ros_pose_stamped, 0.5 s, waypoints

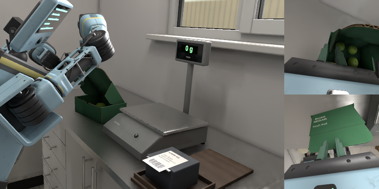R 490 54 265, 12 1 -99, 1 -100 -1, 24. L 478 144 158, 79 2 -62, 5 -100 3, 24. Base. Camera -229 -1063 464, 67 70 -25, 73 -68 5
right_pose: {position: {x: 0.4903, y: 0.0541, z: 0.2650}, orientation: {x: -0.998, y: -0.003, z: -0.058, w: 0.003}}
right_gripper: {position: 0.0236}
left_pose: {position: {x: 0.4780, y: 0.1444, z: 0.1581}, orientation: {x: 0.899, y: 0.027, z: 0.438, w: 0.001}}
left_gripper: {position: 0.0236}
base: {forward: 0.0000, left: 0.0000, turn_left: 0.000}

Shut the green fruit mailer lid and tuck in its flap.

right_pose: {position: {x: 0.4902, y: 0.0544, z: 0.2648}, orientation: {x: -0.998, y: -0.003, z: -0.058, w: 0.003}}
left_pose: {position: {x: 0.4731, y: 0.1955, z: 0.1539}, orientation: {x: 0.927, y: 0.024, z: 0.357, w: 0.109}}
base: {forward: 0.0000, left: -0.0001, turn_left: 0.000}
